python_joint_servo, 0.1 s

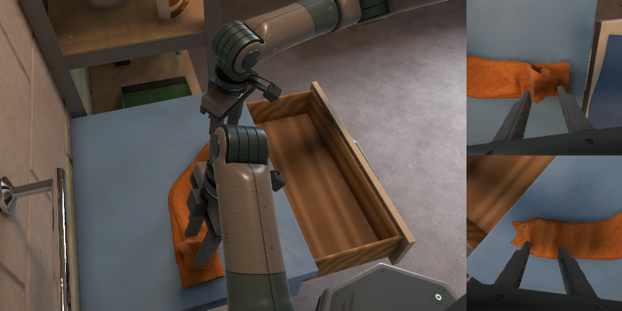R joints 50 22 -66 92 -134 95 -103, 626 -107 909, 13 -4 -99, 31 95 0, 50. L joints 41 27 -62 106 31 -105 100, 578 166 911, 24 19 -95, -64 77 -1, 48. Torso joints 884. Base. Camera 405 458 1604, 20 -58 -79, -94 -33 0
right.servo_j([0.879, 0.384, -1.149, 1.598, -2.346, 1.651, -1.806])
right.gripper.move(0.050)
left.servo_j([0.722, 0.464, -1.079, 1.853, 0.536, -1.831, 1.738])
left.gripper.move(0.048)
torso.move(0.884)
base.move(0.000, 0.000, 0.000)

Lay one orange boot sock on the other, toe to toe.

right.servo_j([0.895, 0.441, -1.132, 1.661, -2.298, 1.680, -1.824])
left.servo_j([0.761, 0.432, -1.076, 1.855, 0.581, -1.875, 1.693])
